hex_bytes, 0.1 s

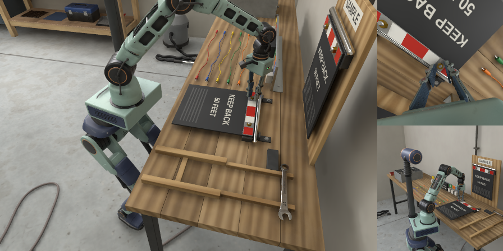R 281 693 963, 0 100 -1, -62 0 78, 27. Base. Camera 750, -1 67 74, 100 1 0

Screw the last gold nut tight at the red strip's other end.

8047FE8097F180B54BCD9800800800
